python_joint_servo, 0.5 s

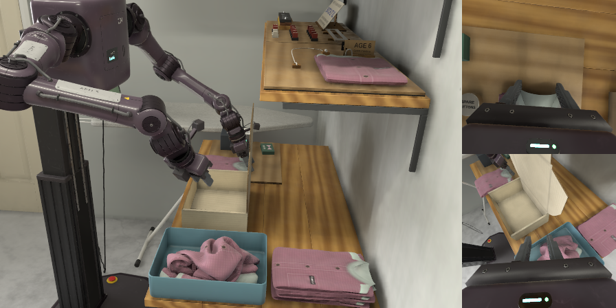R joints 62 76 -79 102 -46 18 47, 487 -255 258, 23 60 -77, 93 -36 0, 32. L joints 13 45 -37 78 -29 -37 76, 522 343 32, 43 6 -90, 15 -99 0, 70. Torso joints 922. Base. Camera 775 -1262 798, -19 89 -41, 98 22 2
right.servo_j([1.075, 1.325, -1.385, 1.782, -0.799, 0.316, 0.822])
right.gripper.move(0.032)
left.servo_j([0.233, 0.785, -0.652, 1.353, -0.501, -0.641, 1.328])
left.gripper.move(0.070)
torso.move(0.922)
base.move(0.000, 0.000, 0.000)

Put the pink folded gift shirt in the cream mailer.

left.servo_j([0.202, 0.802, -0.650, 1.388, -0.494, -0.647, 1.339])
